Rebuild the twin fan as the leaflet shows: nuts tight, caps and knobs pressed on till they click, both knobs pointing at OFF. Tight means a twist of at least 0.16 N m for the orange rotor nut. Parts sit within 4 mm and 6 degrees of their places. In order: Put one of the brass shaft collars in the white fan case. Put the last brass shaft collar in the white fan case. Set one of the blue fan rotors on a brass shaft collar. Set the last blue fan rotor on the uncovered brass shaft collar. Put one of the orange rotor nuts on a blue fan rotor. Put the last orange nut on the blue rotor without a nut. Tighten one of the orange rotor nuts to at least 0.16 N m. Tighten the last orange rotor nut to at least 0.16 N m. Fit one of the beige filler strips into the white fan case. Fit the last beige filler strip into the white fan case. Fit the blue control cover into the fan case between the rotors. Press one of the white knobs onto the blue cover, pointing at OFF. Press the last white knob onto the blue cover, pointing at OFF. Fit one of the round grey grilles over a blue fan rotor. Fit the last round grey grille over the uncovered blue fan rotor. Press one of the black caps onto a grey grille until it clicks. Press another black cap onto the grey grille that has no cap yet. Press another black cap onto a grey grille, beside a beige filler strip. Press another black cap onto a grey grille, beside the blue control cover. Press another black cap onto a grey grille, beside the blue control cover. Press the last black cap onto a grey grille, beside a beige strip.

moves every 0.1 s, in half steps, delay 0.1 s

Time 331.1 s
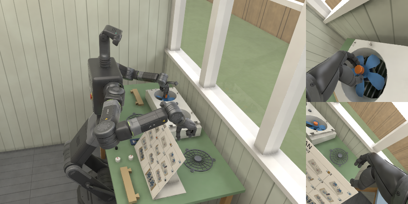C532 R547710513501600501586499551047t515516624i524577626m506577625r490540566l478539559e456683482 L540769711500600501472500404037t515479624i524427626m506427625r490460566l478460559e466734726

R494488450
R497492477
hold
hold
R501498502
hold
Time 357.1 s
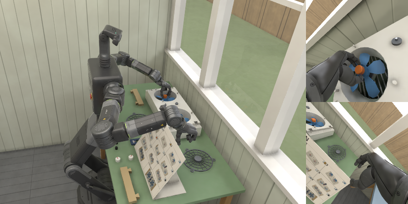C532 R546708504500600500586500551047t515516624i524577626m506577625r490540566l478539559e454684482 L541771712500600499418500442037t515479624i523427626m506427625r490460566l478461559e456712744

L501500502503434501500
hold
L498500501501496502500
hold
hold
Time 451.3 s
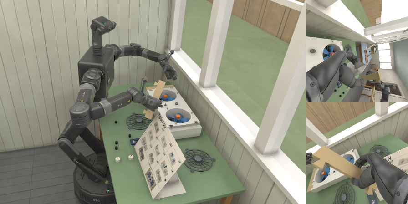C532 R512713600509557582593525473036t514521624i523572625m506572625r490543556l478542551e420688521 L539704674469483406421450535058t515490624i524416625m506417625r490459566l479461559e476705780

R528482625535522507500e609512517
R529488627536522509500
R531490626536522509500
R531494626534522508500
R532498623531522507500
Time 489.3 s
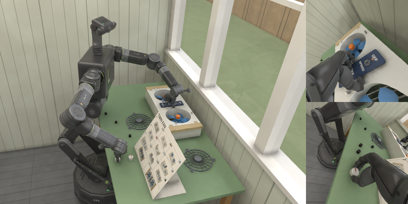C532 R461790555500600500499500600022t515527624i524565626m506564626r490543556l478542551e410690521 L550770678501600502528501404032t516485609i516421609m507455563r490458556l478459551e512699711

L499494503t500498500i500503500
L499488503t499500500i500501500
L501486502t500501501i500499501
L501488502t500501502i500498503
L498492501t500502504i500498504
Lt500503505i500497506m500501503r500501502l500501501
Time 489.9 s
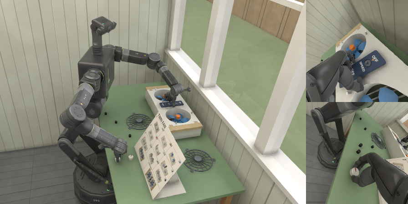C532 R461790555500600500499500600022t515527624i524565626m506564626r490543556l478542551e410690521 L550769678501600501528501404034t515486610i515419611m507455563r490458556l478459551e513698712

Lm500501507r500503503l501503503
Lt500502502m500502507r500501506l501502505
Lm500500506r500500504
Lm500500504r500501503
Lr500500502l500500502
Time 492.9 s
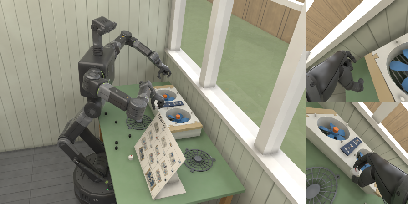C532 R522756649499600500591501541022t514528624i524565625m506564626r490543556l478542551e487701560 L539755756500600500408500460039t515490615i515416617m507457574r490460566l478461559e455685792

R553490580499566498500e551506641
R551492574499564498500e537504636
R544496564500560500500
R535496553498550501500 L499496498
R524496537497538499500
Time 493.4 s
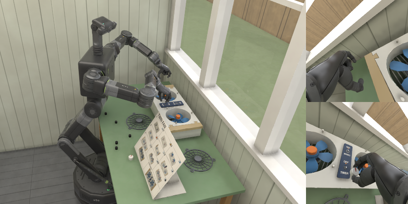C532 R534754668500600501600500493022t514528624i524565625m506564626r490543556l478542551e498703593 L539755756500600500408500460039t515490615i515416617m507457574r490460566l478461559e456685792

R514496522499524498500t503517496i498489497m500493498
R506496508t503516496
R500498500500504500500
Rm500494497
hold
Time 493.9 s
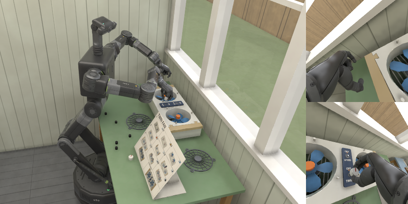C532 R539753675500600500595500470022t515527624i524565626m506564626r490543556l478542551e499704604 L540755756500600500408500460039t515490615i515416617m507457574r490460566l478461559e456685792

R499498498
hold
L497498497
hold
hold
L497496497
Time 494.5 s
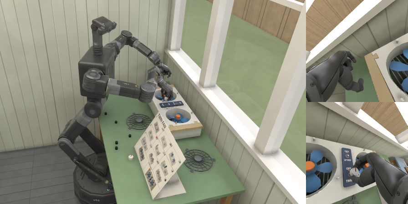C532 R539754675500600500595500470022t515527624i524565626m506564625r490543556l478542551e499704605 L539755755500600500408500460039t515490615i515416617m507457574r490460566l478461559e456685792

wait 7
R496498495
hold
hold
hold
hold
hold
hold
R496506495502494499500
R495516493502488499500
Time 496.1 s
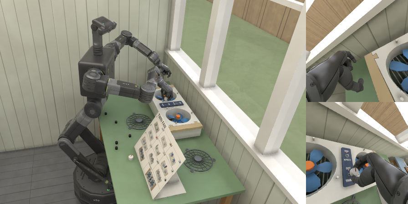C532 R539754675500600500595500470022t515527624i524565626m506564625r490543556l478542551e499704604 L539755755500600500408500460039t515490615i515416617m507457574r490460566l478461559e456685792

R495524493
R498524494
R499522498
R499520498
R497520499
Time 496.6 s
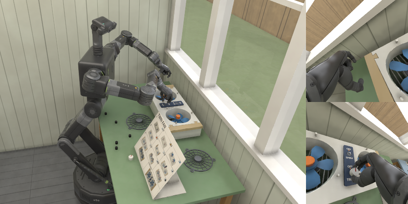C532 R538759674500600500597500475022t515527624i524565626m506564625r490543556l478542551e498707602 L539754755500600500408500460039t515490615i515416617m507457574r490460566l478461559e456685792

R497520497e499506507
R497514497e500500504
hold
hold
R497506499
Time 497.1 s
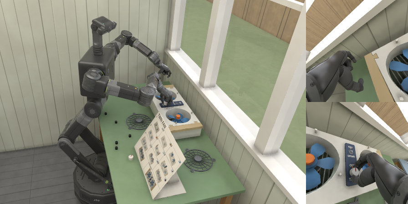C532 R538763674500600501597500474022t515527624i524565626m506564625r490543556l478542551e498708602 L539754755500600500408500460039t515490615i515416617m507457574r490460566l478461559e456685792

R497512499
R497518499t501518495m500494498
R497522499t501520494i498488496m500493498e493524505
R499522498498500501500t502522493i498487496m500492498e493524505
Rt502523493i498486496
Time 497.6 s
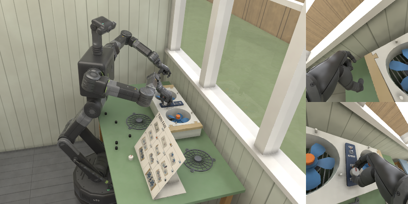C532 R538765674501600501597500474021t514528624i524565625m506563625r490543556l478542551e497709602 L539754755500600500408500460039t515490615i515416617m507457574r490460566l478461559e456685792

R497504497t503522493i499488497m500490496
R497496497e496510502
R499490498
R499486498
hold
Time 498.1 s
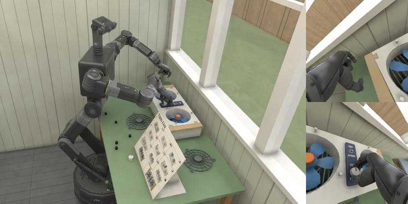C532 R538764674500600500597500474021t514528624i525565626m507563625r490543556l478542551e497712602 L539755755500600500408500460039t515490615i515416617m507457574r490460566l478461559e456685792

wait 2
R497496499t501512497i499493498m500495498
R497502499t500501500i500500501m500499500
R497502499t500499500i500501500m500501500
Rt500499500i500502500m500502500
Rt500498499i500502499m500502499
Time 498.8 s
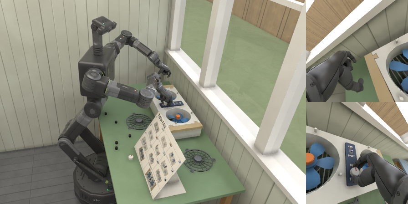C532 R538764674500600500597500474024t514526625i525566627m507564626r490543556l478542551e497712602 L539754755500600500408500460039t515490615i515416617m507457574r490460566l478461559e456685792

Rt500498500i500503500m500503500
Rt500493500i499508500m500510500r500499504l500499503
Rm500510500
Rt501495500i499507499r500497504l501498506
Ri499503499m500502499r500499505l500499503
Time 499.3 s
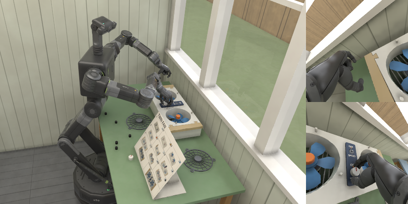C532 R538764674500600500597500475039t514520624i524574626m507574626r490542559l478541553e497712602 L539755755500600500408500460039t515490615i515416617m507457574r490460566l478461559e456685792

Ri500501500r500499505l500500503
R499492498i500499500r500501503l500500502
R499480498r500500502
R495464493500496500500r500500502
R491448484500492500500l500500501
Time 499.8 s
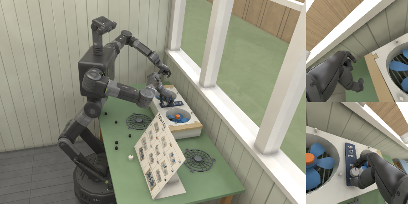C532 R538763674500600500597500474043t515518624i524576625m507576625r490541565l478540558e497711602 L539755755500600500408500460039t515490615i515416617m507457574r490460566l478461559e456685792

R482438466500482500500
R471432447500474500500
R461438423500462500500l501499501e491464391
R451446403500452500500e475464363
R444456391501444502500e456468347 Le496508502
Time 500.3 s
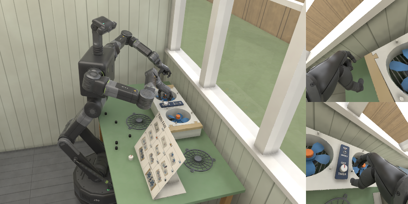C532 R534749665501600500600499492042t515518624i524575625m507576625r490540566l478539559e497705587 L539755755500600500408500460039t515490615i515416617m507457574r490460566l478461559e456685792

R439460387501442502500e436474347
R442462388501440502500e418472350
R442462388500440500500
R441460386500440500500
R439462387499440503500
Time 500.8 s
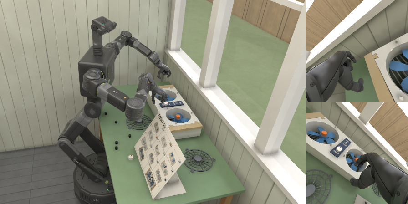C532 R521740640500600500594499535042t515518624i524575625m507576625r490540566l479539560e480697550 L539754755500600500408500460039t515490615i515416617m507457574r490460566l478461559e455686792

R441464386499440503500
R443466385501440502500
R442474383501440502500
R443482385501442502500
R445500389501442502500
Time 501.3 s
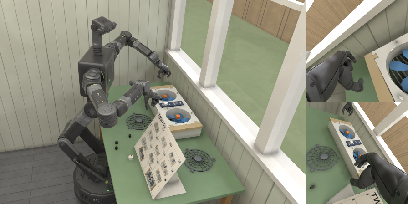C532 R505731609500600499561500580042t515518624i524575625m507576625r490540566l479539560e447691526 L539754755500600500408500460039t515490615i515416617m507457574r490460566l478461559e455686792

R447520394501444502500
R452546401501448502500
R456568410501454502500
R460586415501456502500
R460594421499458503500
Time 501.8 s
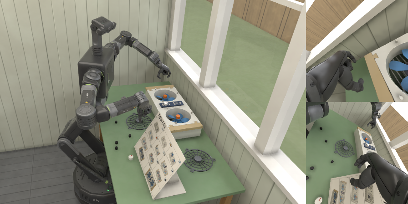C532 R494736587501600500523500597042t515518624i524575625m507576625r490540566l479539560e425690521 L539754755500600500408500460039t515490615i515416617m507457574r490460566l478461559e455686792

R465598426498460501500
R464602429498462501500
R468604433500466500500
R471606441500470500500
R477606455498476501500e525520503
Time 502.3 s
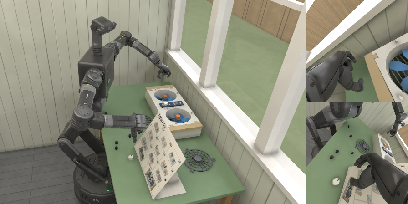C532 R483763566500600501487499599042t515518624i524575625m507576625r490540566l479539560e421693521 L539754755500600500408500460039t515490615i515416617m507457574r490460566l478461559e455686792

R485604469498482501500
R493590483
R497572493499496498500
R499546498
R500526500
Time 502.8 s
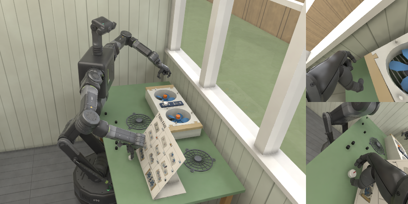C532 R480785559499600501474499597042t515518624i524575625m507576625r490540566l479539560e427699522 L539754755500600500408500460039t515490615i515416617m507457574r490460566l478461559e455686792

R500510500
hold
hold
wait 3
R503500501
hold
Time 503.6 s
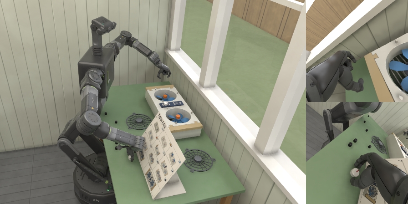C532 R480790559500600500473500596042t515518624i524575625m507576625r490540566l479539560e428700523 L539754755500600500408500460039t515490615i515416617m507457574r490460566l478461559e455686792

hold
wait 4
Rt500505500i500496500m500496500
R501498502501498502500
Ri500496500m500496500
R501498502500500500500t500504500i500496500m500496500
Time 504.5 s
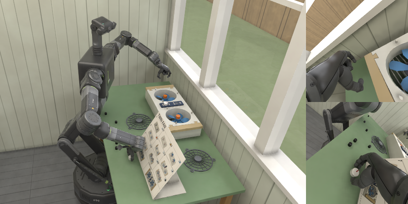C532 R480790559500600500473500596036t515522624i524572625m507573625r490540566l479539560e428700523 L539754755500600500408500460039t515490615i515416617m507457574r490460566l478461559e455686792

Ri500496500m500496500
Rt500504500i500496500m500496500
Rt500504500i500496500m500496500
R500500500t500504500i500496500m500496500
Rt500499500i500501500m500496500
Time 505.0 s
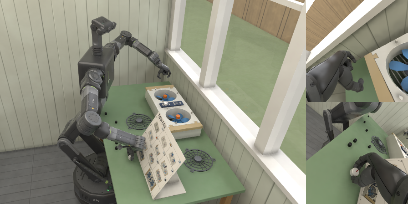C532 R480790559500600500473500596026t515526625i524567625m507566625r490540566l479539560e428700523 L539754755500600500408500460039t515490615i515416617m507457574r490460566l478461559e455686792

Rt500508498i499497499m500498499r500500499l500500499
Rt501517495i499493498m499495498r500500497l500500497
Rt502521494i499491498m499493497
Rt502518495r500500497l501500497
R500496500t502519495i499489497m500491497r500500497
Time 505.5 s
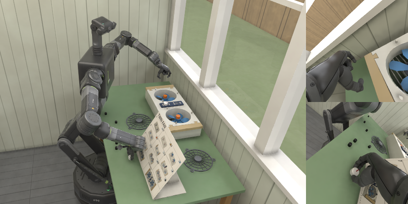C532 R480790559500600500473500596023t515529624i524567625m506566625r490540564l479539557e428700523 L539754755500600500408500460039t515490615i515416617m507457574r490460566l478461559e455686792

R500490500r500500497l501501498
R502476506500502500500t502519494r500500497l500500498
R506458515500504500500t502520494i498489497r500500497l500500498
R512436528500506500500t502520493m500490496l500500498
R516418543500508500500t502521493i498488496r499501497l500501498
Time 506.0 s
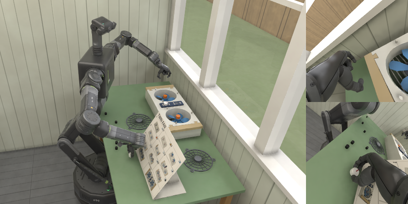C532 R481785561500600500475500597022t515529624i524566625m506565625r491540559l479539554e427699522 L539754755500600500408500460039t515490615i515416617m507457574r490460566l478461559e455686792

R524410562500512500500
R529410575500516500500
R534418587500518500500m499490496r500501499l500501499
R540430596501520502500e541498505
R545446603501522502500
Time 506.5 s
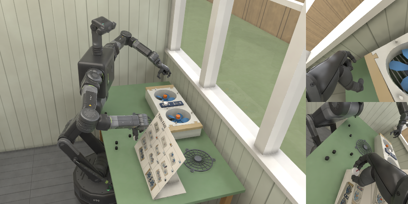C532 R486765576500600500485500599022t515529624i524566625m507565625r490541557l479541552e427696522 L539754755500600500408500460039t515490615i515416617m507457574r490460566l478461559e455686792

R551460607502524499500i498488497r500502499l500501500
R555476611502524499500
R558484612502524499500
R561488613500524500500e601512540
R564490612500526500500
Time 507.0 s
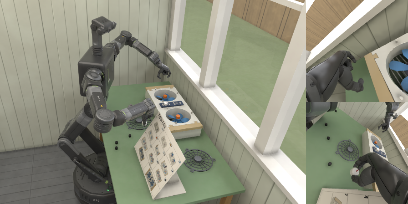C532 R500756606499600500507500600022t515529624i524566625m506565625r490543556l478542551e446699527 L539754755500600500408500460039t515490615i515416617m507457574r490460566l478461559e455686792

R568490610500526500500
R569492608502526499500
R573492608501526497500
R574494604501526497500
R577494602501526497500e584500586
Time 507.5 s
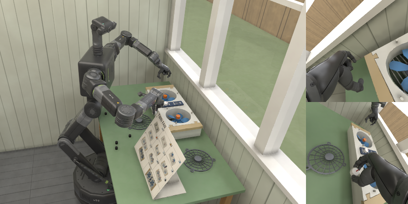C532 R518754634499600500528500596022t515529624i524566625m506565625r490543556l478542551e471702542 L539754755500600500408500460039t515490615i515416617m507457574r490460566l478461559e455686792

R580494599501526497500
R582496598499526498500
R586498596500528500500
R588500591499526498500
R590500590501526497500e548494614
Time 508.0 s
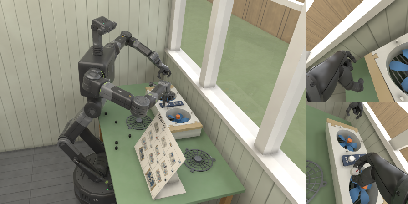C532 R538753659498600500548501587022t515529624i524566625m506565625r490543556l478542551e490702566 L539755755500600500408500460039t515490615i515416617m507457574r490460566l478461559e455686792

R588500585501524497500
R581498574501524497500
R566498559499520498500
R551498544499514498500
R532500525499508498500
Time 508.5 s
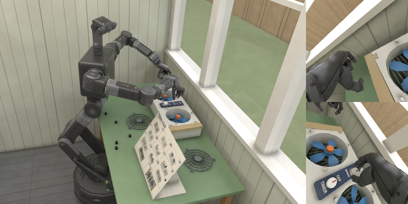C532 R558753679499600500564501577022t515529624i524566625m506565625r490543556l478542551e499701593 L539755755500600500408500460039t515490615i515416617m507457574r490460566l478461559e455686792

hold
R503500497501502497500
hold
hold
hold
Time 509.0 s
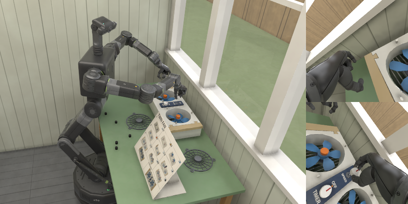C532 R561753681500600500566500575022t515529624i524566625m506565625r490543556l478542551e499701599 L539754755500600500408500460039t515490615i515416617m507457574r490460566l478461559e455686792

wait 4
R497498497
hold
hold
hold
R496506495500496500500
R493514494500492500500
R493522494
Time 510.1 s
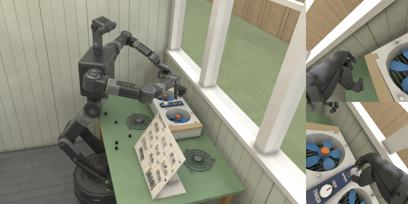C532 R560755681500600500565500576022t515529624i524566625m506565625r490543556l478542551e499701598 L539755755500600500408500460039t515490615i515416617m507457574r490460566l478461559e455686792

R495522498
R497522497
R497520499
R497520499
R497520499
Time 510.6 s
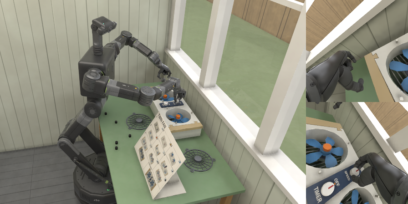C532 R560761680500600500563500578022t515529624i524566625m506565625r490543556l478542551e498705598 L539755755500600500408500460039t515490615i515416617m507457574r490460566l478461559e455686792

R497514497
hold
hold
R497506499t501520493i498487496
R497512499
R497518497
